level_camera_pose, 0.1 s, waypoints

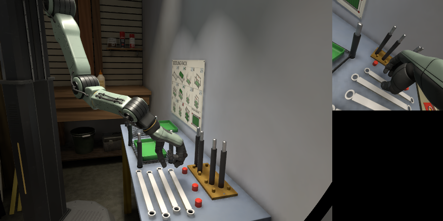R 22 391 764, 3 100 2, 97 -4 23, 27, tips 19 33 149, 31 79 150, 8 79 150, -13 48 80. Base. Camera 476, 0 23 97, 100 -2 0
R505598441503600502597496523027t500500500i500500500m500500500r500500500 B500500500

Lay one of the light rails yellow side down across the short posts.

R512604436504600500598496522027
